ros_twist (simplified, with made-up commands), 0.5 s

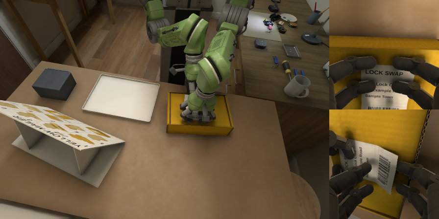R 482 -19 99, 31 16 -94, -95 -4 -32, 33, tips 19 -25 147, 18 25 146, -18 25 147, -18 -25 147. L 569 -23 70, 1 -1 -100, -4 -100 1, 19, tips 18 18 130, 18 -18 130, -18 -19 131, -18 18 131. Base. Camera 920 -183 642, -56 6 -82, 3 100 6

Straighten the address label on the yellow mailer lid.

right_twist: {linear: {x: -0.007, y: 0.001, z: -0.001}, angular: {x: 0.00, y: 0.00, z: 0.00}}
right_gripper: {position: 0.034}
right_thumb: {thumb_x: 0.000, thumb_y: 0.000, thumb_z: 0.000}
right_index: {index_x: 0.000, index_y: 0.000, index_z: 0.000}
right_middle: {middle_x: 0.000, middle_y: 0.000, middle_z: 0.000}
right_ring: {ring_x: 0.000, ring_y: 0.000, ring_z: 0.000}
left_twist: {linear: {x: 0.000, y: 0.000, z: 0.000}, angular: {x: 0.00, y: 0.00, z: 0.00}}
left_gripper: {position: 0.025}
left_thumb: {thumb_x: 0.000, thumb_y: 0.002, thumb_z: 0.002}
left_index: {index_x: 0.000, index_y: 0.000, index_z: 0.000}
left_middle: {middle_x: 0.000, middle_y: 0.003, middle_z: 0.001}
left_ring: {ring_x: 0.000, ring_y: -0.004, ring_z: -0.002}
cmd_vel: {linear: {x: 0.000, y: 0.000}, angular: {z: 0.000}}
